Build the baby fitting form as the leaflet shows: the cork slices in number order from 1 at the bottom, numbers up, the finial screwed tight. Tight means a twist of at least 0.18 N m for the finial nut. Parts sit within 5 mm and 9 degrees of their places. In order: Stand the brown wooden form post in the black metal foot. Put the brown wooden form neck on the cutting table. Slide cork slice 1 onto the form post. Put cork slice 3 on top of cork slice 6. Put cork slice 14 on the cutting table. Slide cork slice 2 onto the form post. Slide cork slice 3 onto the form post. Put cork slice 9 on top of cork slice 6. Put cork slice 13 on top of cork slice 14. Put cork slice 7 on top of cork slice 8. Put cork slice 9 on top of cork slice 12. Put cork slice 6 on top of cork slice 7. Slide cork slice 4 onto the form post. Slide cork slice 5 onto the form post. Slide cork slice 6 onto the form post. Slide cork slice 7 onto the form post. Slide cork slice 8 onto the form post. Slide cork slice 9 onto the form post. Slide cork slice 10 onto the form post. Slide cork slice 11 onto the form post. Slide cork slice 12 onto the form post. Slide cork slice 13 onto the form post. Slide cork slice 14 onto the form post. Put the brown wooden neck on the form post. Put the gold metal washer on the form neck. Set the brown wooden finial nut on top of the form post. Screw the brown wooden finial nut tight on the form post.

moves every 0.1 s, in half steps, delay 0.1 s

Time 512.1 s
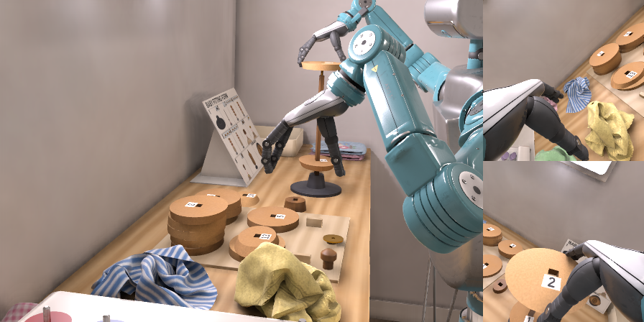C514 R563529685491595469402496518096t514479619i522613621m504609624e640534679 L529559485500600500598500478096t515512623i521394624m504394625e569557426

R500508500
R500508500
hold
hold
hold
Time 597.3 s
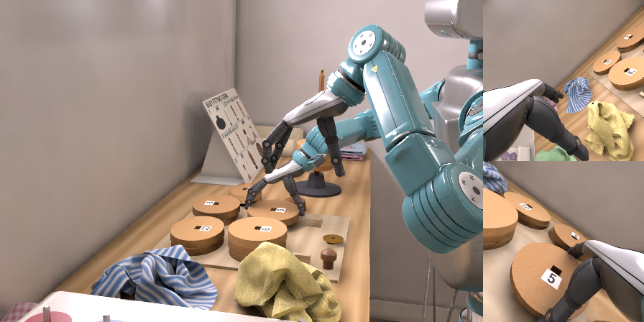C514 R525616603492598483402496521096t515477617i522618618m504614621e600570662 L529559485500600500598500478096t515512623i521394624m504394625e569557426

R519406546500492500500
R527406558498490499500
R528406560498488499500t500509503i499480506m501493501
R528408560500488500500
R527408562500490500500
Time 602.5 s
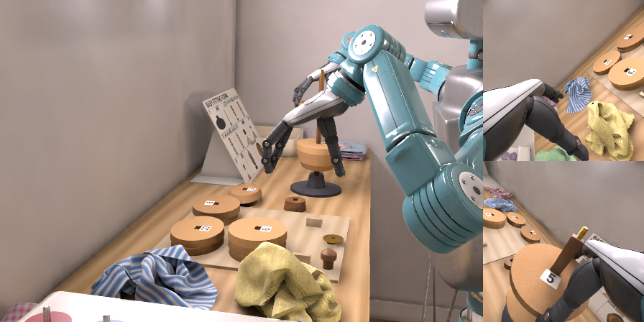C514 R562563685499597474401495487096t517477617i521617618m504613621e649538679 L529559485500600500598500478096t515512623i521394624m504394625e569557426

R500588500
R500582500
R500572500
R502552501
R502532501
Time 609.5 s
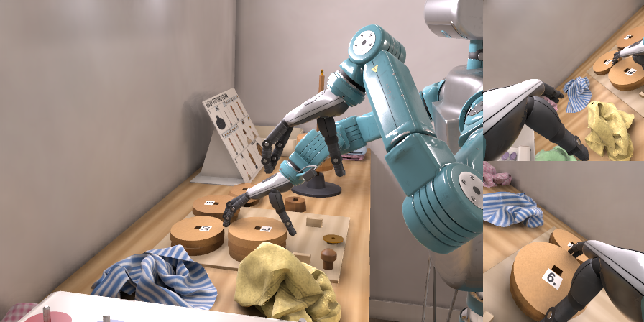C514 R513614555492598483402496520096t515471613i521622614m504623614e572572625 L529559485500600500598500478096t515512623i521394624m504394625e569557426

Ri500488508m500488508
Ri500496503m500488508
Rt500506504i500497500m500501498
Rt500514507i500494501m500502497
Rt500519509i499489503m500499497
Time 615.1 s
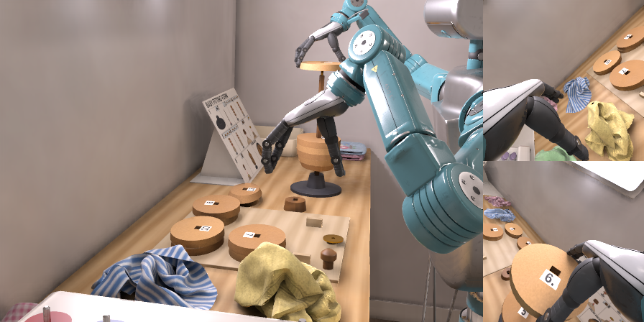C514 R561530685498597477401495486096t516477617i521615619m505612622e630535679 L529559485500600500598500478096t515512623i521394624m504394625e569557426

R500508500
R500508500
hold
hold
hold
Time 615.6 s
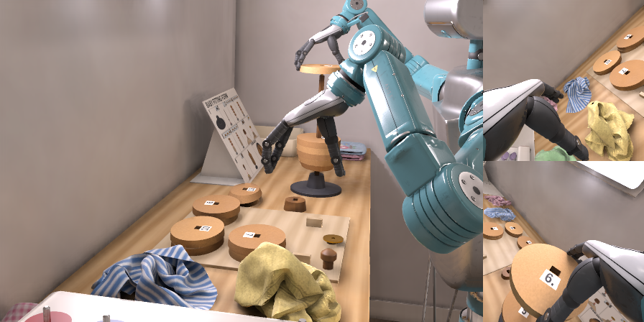C514 R561532685498597477401495486096t516477617i521615619m505612622e632536679 L529559485500600500598500478096t515512623i521394624m504394625e569557426

R500510500
R500520500
R502526501
R501528498
R500546500498500499500
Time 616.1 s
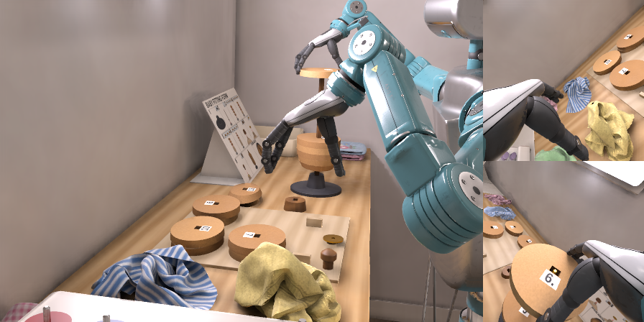C514 R562536685498597477401495486096t516477617i521615619m505612622e635537679 L529559485500600500598500478096t515512623i521394624m504394625e569557426

R500566500
R502578501
R502582501
R500584500
R500584500
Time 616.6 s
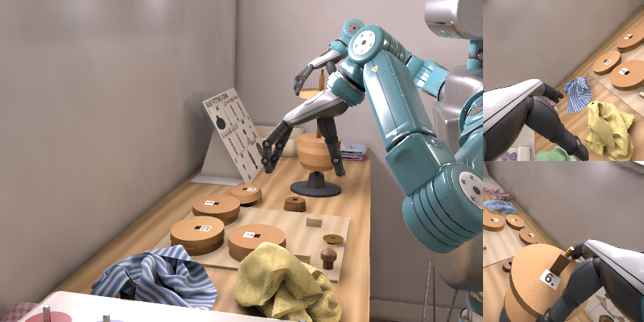C514 R562553685498597476401495486096t516477617i521615619m505612622e646538679 L529559485500600500598500478096t515512623i521394624m504394625e569557426

R500584500
R500582500i498479506m501491502
R500576500
R500566500
R502546501
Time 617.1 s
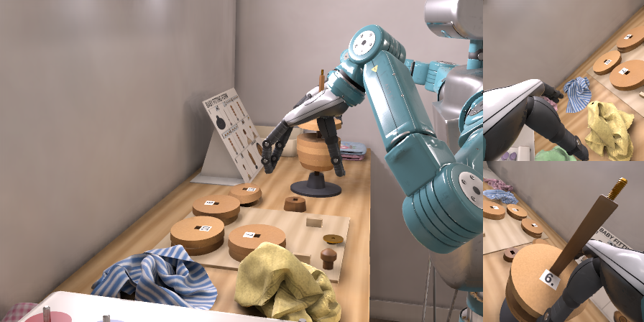C514 R561575685498597476401495487096t516477617i521615619m505611623e652537678 L529559485500600500598500478096t515512623i521394624m504394625e569557426

R502528501
R500514500
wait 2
Rt500505503i499490504m500496501
Rt499500500i500500501m500500501
Rt499500499i500501499m500501499
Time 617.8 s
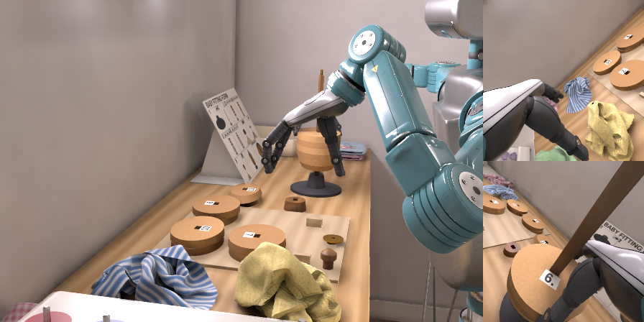C514 R562582685498597476401494487096t516476617i521615619m505611623e653537678 L529559485500600500598500478096t515512623i521394624m504394625e569557426

Rt500500499i500501499m500502499
Rt504497498i500501498m500502498
Rt498497498m500502498
Rt496493495i499506494m500509492
Rt495494495m500508494
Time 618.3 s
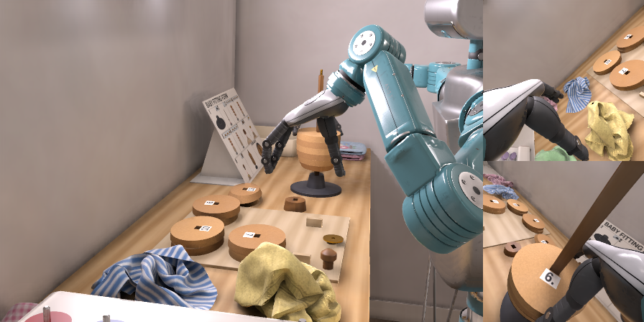C514 R562583685498597476401495487096t518473615i522619617m504615621e653537678 L529559485500600500598500478096t515512623i521394624m504394625e569557426

Rt499496497i500504497
Rt502501501i500501500
Rt502503502i500499501
R500498500
R500478500
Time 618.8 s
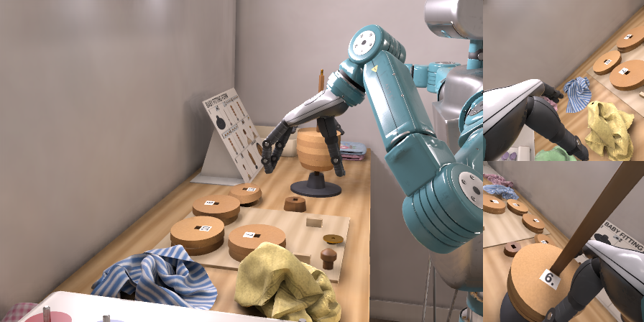C514 R562583685498597476401495487096t515469612i521623613m504623615e653537678 L529559485500600500598500478096t515512623i521394624m504394625e569557426

R500444500
R500414500
R500398500
R500390500
R498388499
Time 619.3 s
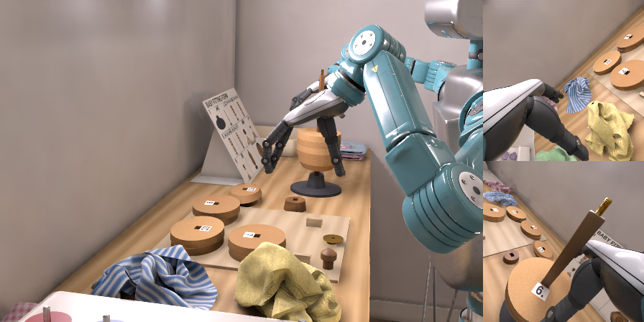C514 R562566685498597476401495487096t515471613i521623613m504623615e651537678 L529559485500600500598500478096t515512623i521394624m504394625e569557426

R499394487
R502408466e463498505
R506434437
R506470408
R498504396500502500500
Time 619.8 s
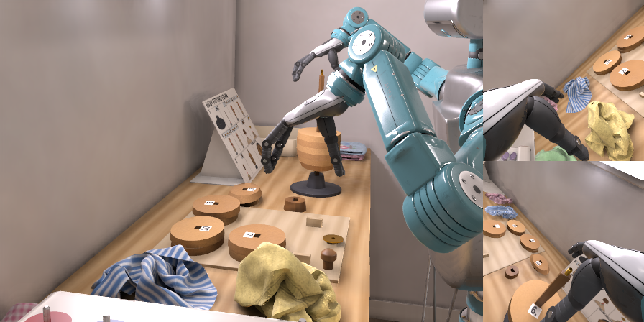C514 R562541678498597476401495487096t515471613i521623613m504623615e642537679 L529559485500600500598500478096t515512623i521394624m504394625e569556426

R485526395500504500500
R475540399500504500500
R466550404500506500500
R460558408500508500500
R458558412499508502500
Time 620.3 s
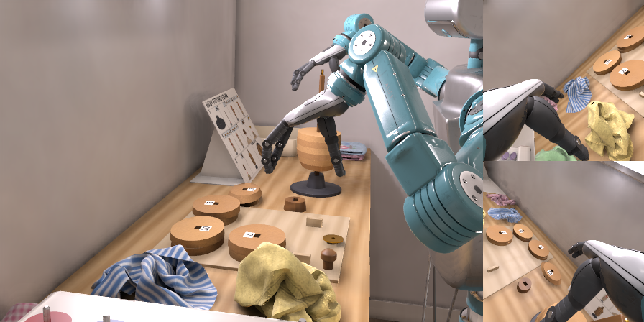C514 R558548651498598478401496491096t515471613i521623613m504623615e643538679 L529559485500600500598500478096t515512623i521394624m504394625e569557426

R458558412499506502500e447520501
R458558412500506500500e437520498
R458556412500508500500
R461556410500508500500
R461558410500508500500
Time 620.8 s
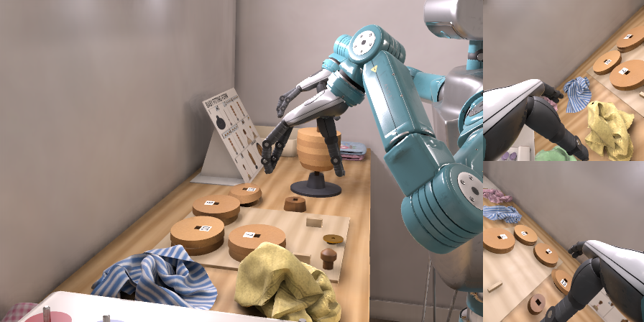C514 R546563628496598479400496498096t515471613i521623613m504623615e628544679 L529559485500600500598500478096t515512623i521394624m504394625e569557426

R458556412500508500500
R460556412502508501500
R460556412502508501500
R460556412500508500500
R460558412500508500500
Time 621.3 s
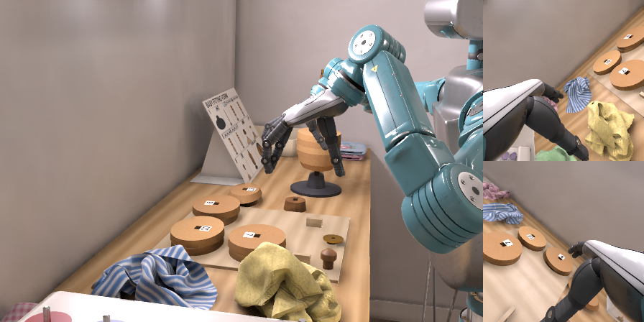C514 R536578604495598480400496505096t515471613i521623613m504623615e603554670 L529559485500600500598500478096t515512623i521394624m504394625e569557426

R460558412502508501500
R460558412502508501500e430534425
R460558412502508501500e438530422
R458556412502508501500e445530417
R458556412502508501500e451532413
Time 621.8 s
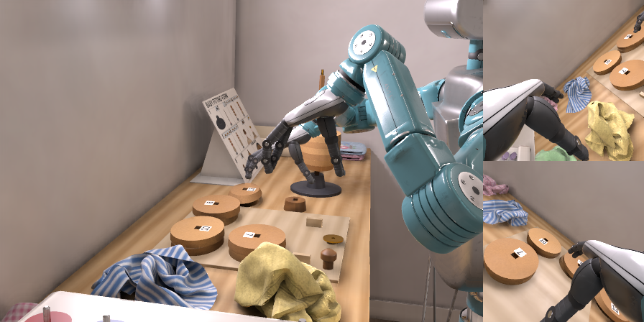C514 R525594580494598481401497513096t515471613i521623613m504623615e583564651 L529559485500600500598500478096t515512623i521394624m504394625e569557426

R460558412500508500500e458530412
R464554418500508500500e467526416
R467546431501508503500e477520424
R477532453
R490516478
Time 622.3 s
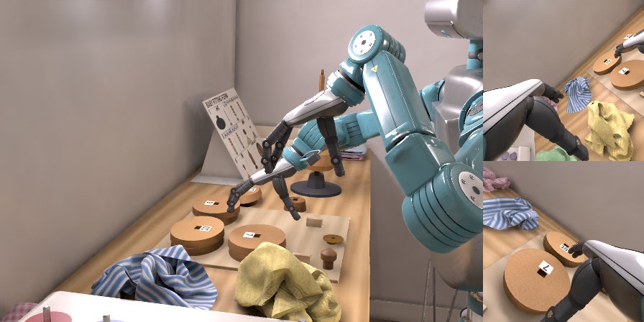C514 R515608558493598483402496520096t515471613i521623613m504623615e573571628 L529559485500600500598500478096t515512623i521394624m504394625e569557426

hold
hold
hold
R497516501i500499500
R496532500500502500500t500503502i500497502m500498501
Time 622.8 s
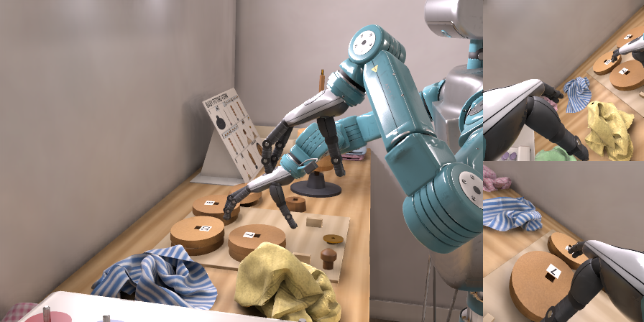C514 R513610555492598483402496520096t515471613i521623613m504623615e572572625 L529559485500600500598500478096t515512623i521394624m504394625e569557426

R498540499t500500501i500499500m500499500
R500538500t500503502i500497502m500498501
R500522500t500500499i500501500m500501500
Rt500501500i500500501m500500501
Rt500499499i500501499m500501500
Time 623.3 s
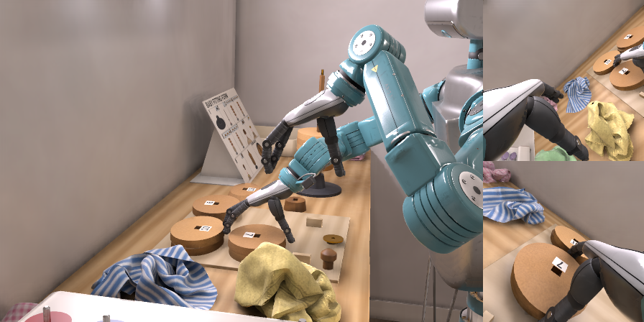C514 R513618555492598483402496521096t515473615i521620615m504621616e574576624 L529559485500600500598500478096t515512623i521394624m504394625e569557426

hold
Rt500503502i500497502m500497502
Rt500509506i500491507m500491506
Rt500512507i500490507m500487508
Rt500505504i500488508m500488508
Rt501500499i500495502m500500499
R500504500t501507502i500491503m500500498
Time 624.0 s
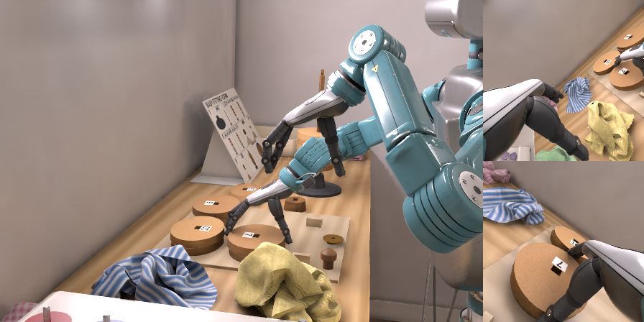C514 R513618555492598483402495521096t515477618i521616619m504613623e574576624 L529559485500600500598500478096t515512623i521394624m504394625e569557426

Rt501516504i499488503m500499497
Rt500518506i499487504m500496500
Rt500518506i499484506m500493502
hold
R500500500
R500498500t500519505m500496501
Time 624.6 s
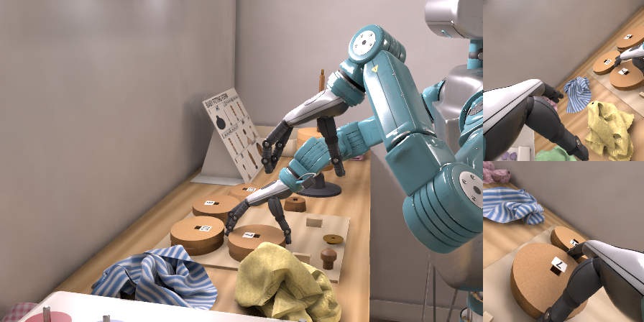C514 R513618555492598483402495521096t515478618i521614620m504611622e574576624 L529559485500600500598500478096t515512623i521394624m504394625e569557426

R500490500
R502478501
R503452508e490474513
R506432520500498500500
R517426547500494500500
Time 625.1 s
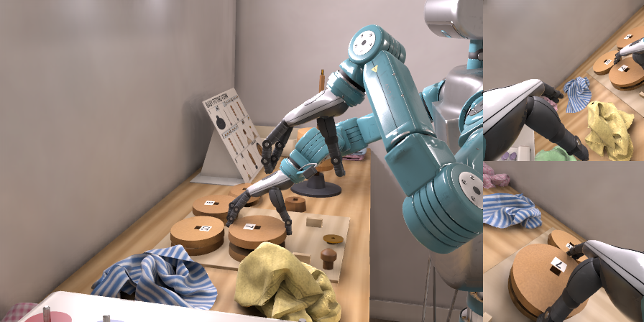C514 R513611556492598483402495521096t515480618i521615620m504612622e573574625 L529559485500600500598500478096t515512623i521394624m504394625e569557426

R526428570501492498500
R531432584501492498500t500517505i499484505m501494501
R531434584500492500500e533462583
R531434584500492500500e539460581
R531432584500492500500e543460576
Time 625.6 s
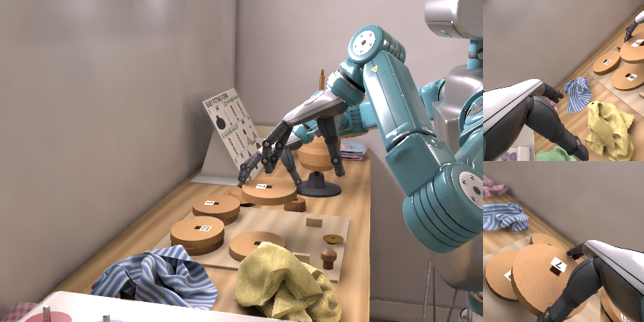C514 R520592576493598483401495514096t515479618i521614620m504611621e578565643 L529559485500600500597500478096t515512623i521394624m504394625e569557426

R533434584499492497500
R531434584499492497500
R531432584500492500500
R531432584500492500500
R532434586501492498500
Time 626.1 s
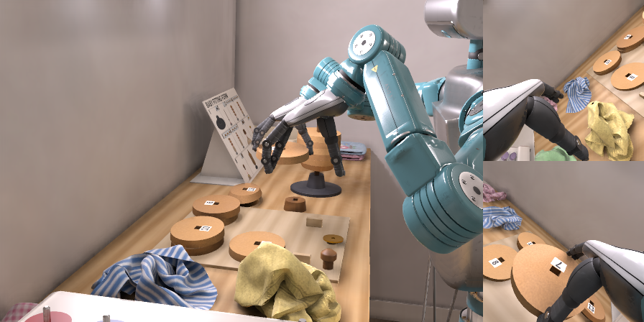C514 R529574598494598482400495507096t515479618i521614620m504611621e591555662 L529559485500600500597500478096t515512623i521394624m504394625e569557426

R530434585501492498500
R531434584500492500500
R531434584500492500500
R531434584500492500500e562466528
R531434584500492500500i499486505e556466521
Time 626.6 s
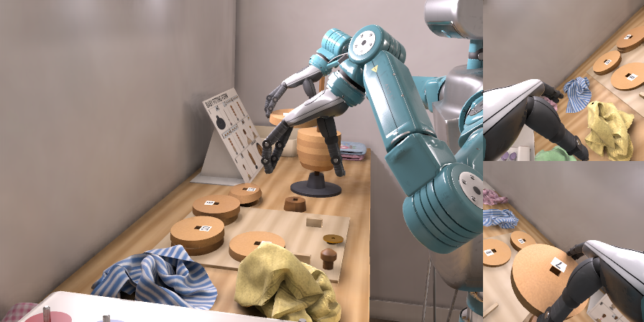C514 R537557620495598482400495499096t515479618i521614620m504611621e609546674 L529559485500600500598500478096t515512623i521394624m504394625e569557426

R531432584500492500500
R531434584501492498500
R531436584501492498500
R531436584500492500500
R531436584500494500500
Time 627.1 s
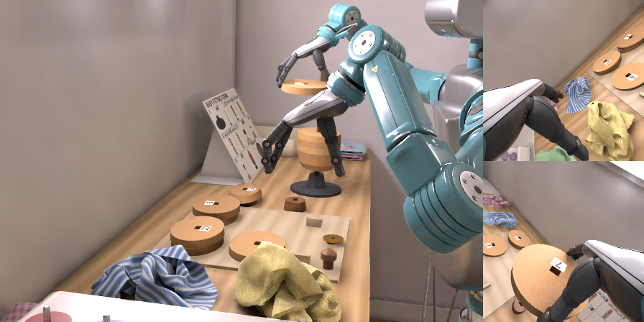C514 R546539643497598481400495492096t515479618i521614620m504611621e621539678 L529559485500600500597500478096t515512623i521394624m504394625e569557426

R532438586500494500500
R535452590501494498500
R536468597503496499500
R539486600
R539498600
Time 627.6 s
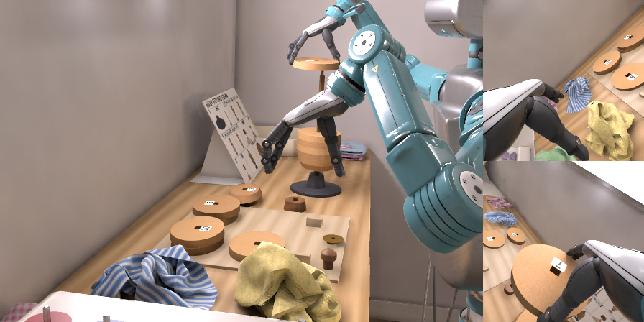C514 R555526667498598481401495486096t515479618i521614620m504611621e625535678 L529559485500600500598500478096t515512623i521394624m504394625e569557426

R533504589
R527504573
R514502541
R505500513500500500500
Rt501518505i498486505m501494502
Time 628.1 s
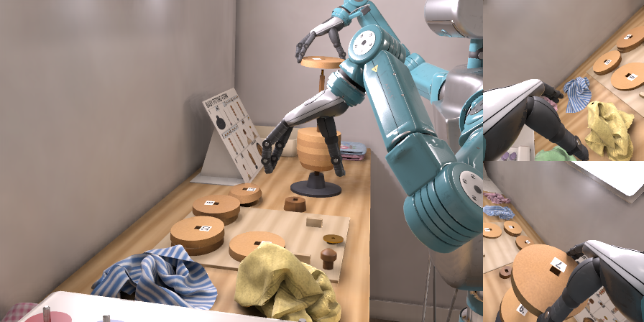C514 R562527685498598481401495486096t515479618i521614620m504611621e628534679 L529559485500600500598500478096t515512623i521394624m504394625e569557426

hold
hold
R499506502498500499500
R499510502494500499500
R499512502492500499500
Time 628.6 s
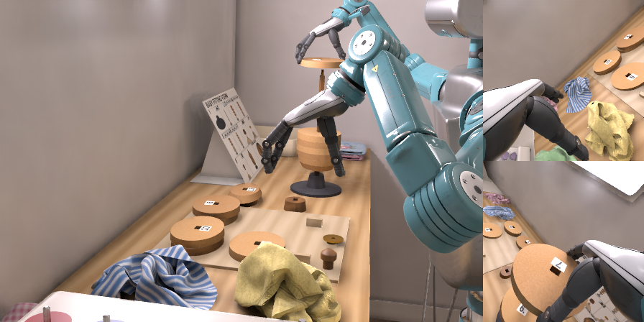C514 R562528685498598480401495486096t516480619i521615620m504611622e628534679 L529559485500600500598500478096t515512623i521394624m504394625e569557426

R500510500491500500500
R500510500
R500508500
R500508500
R500508500
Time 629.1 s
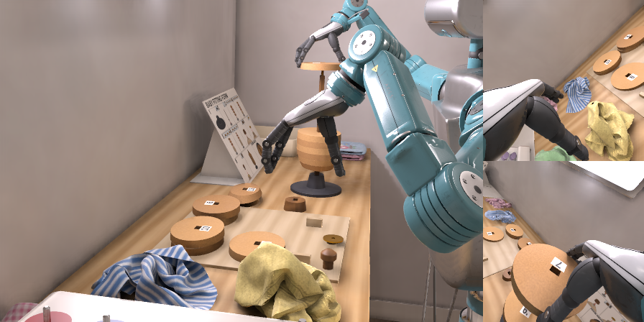C514 R562530685498597475401494486096t516480619i521615620m504611622e629536679 L529559485500600500598500478096t515512623i521394624m504394625e569557426

R500508500t499517504i499487504m501493501
R500508500
R500506500
hold
hold
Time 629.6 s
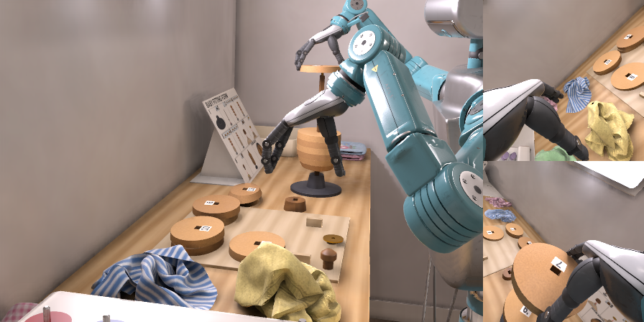C514 R562532685498597475401495486096t516481619i521615619m504612622e631536679 L529559485500600500598500478096t515512623i521394624m504394625e569557426

R500510500
R500522500
R500530500
R500534500
R500554500
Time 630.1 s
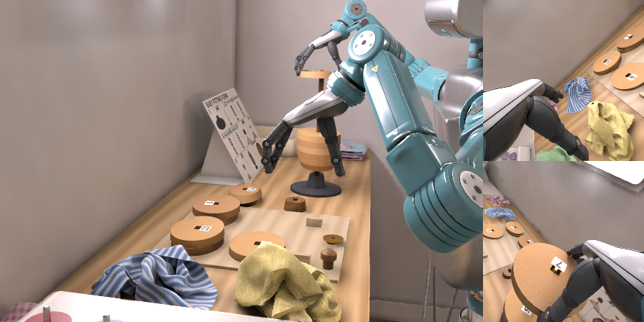C514 R562537685498597475401495486096t515481619i521615619m504612622e634538679 L529559485500600500598500478096t515512623i521394624m504394625e569557426

R500574500
R502586501
R502588501
R500590500
R500590500
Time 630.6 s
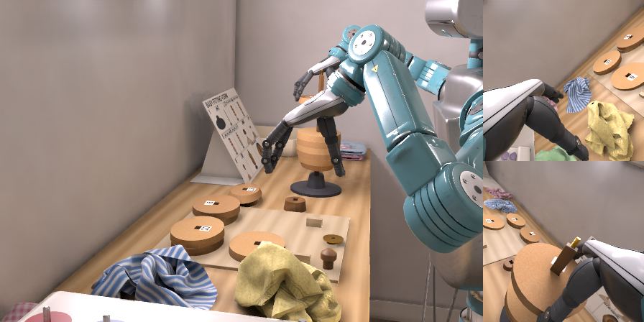C514 R562558685498597475401495486096t515481619i521615619m504612622e647538679 L529559485500600500598500478096t515512623i521394624m504394625e569557426

R500584500e519498497
R502572501t498516504i499486505e511502500
R500554500e508504501
R502532501
hold
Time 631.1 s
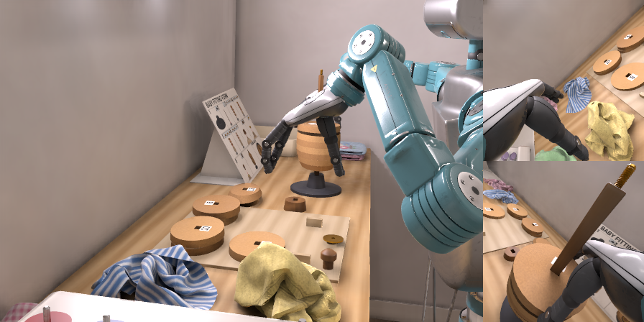C514 R562577685498597475401494486096t515481619i521615619m504612622e652537678 L529559485500600500598500478096t515512623i521394624m504394625e569557426

R500506500
hold
hold
R500500500
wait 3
R500500500
hold
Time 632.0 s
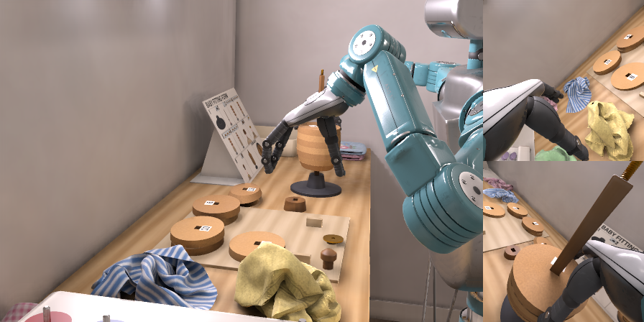C514 R562578685498597475401495486096t515480619i521615619m504612622e653537678 L529559485500600500598500478096t515512623i521394624m504394625e569557426

Rt500515504m501492502
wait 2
Rt499507503i499494503m501496501
R498502499t499500500i500501500m500500499
R498504499t500499499i500501499m500501499
Rt500499499i500502498m500502498
R500502500t504498498i500502498m500502498
Rt502497498i500503498m500504498
Rt499494496i500505496m500507496
Rt497496497i500503497
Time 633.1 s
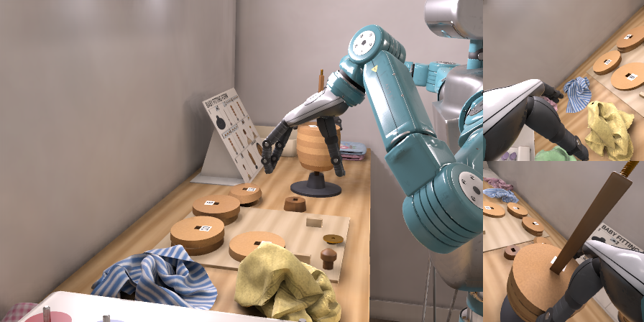C514 R562578685498597475401495486096t517477617i522619617m504615619e652537678 L529559485500600500598500478096t515512623i521394624m504394625e569557426

Rt499497498
Rm500502499
Rm500501499
R500498500
R500476500
R500442500
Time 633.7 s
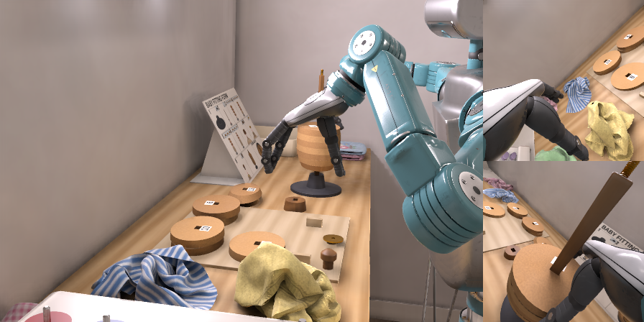C514 R562578685498597475401495486096t515472614i522622614m504622616e653537678 L529559485500600500598500478096t515512623i521394624m504394625e569557426

R500414500
R500398500
R500390500
R501390498
R502408475
